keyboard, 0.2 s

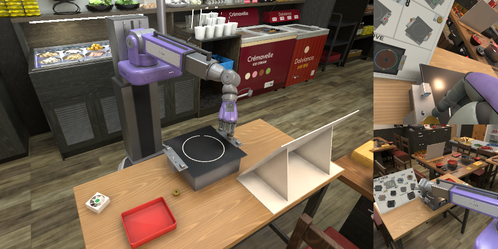R 187 554 792, 1 100 1, -14 1 -99, 19, tips 15 21 122, 15 73 123, 6 36 87, -8 31 78, -18 32 70. Base. Camera 668, 0 54 84, 100 0 0

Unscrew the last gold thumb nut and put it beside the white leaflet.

> e24 x1
